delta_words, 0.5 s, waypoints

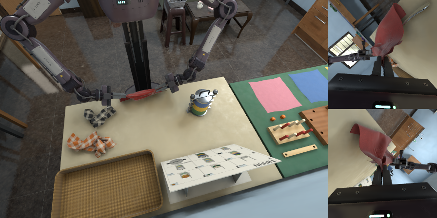R -233 752 531, 91 36 22, 8 -67 74, 2. L -34 751 581, -90 36 -22, 42 67 -62, 5. Base. Camera 844, 1 86 51, 100 -1 0

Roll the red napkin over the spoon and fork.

R right 4 down 21 near 19 tipnear 31 ccw 14 close 2 L left 1 down 21 near 21 tipnear 27 cw 14 tipright 14 open 1 B500500500
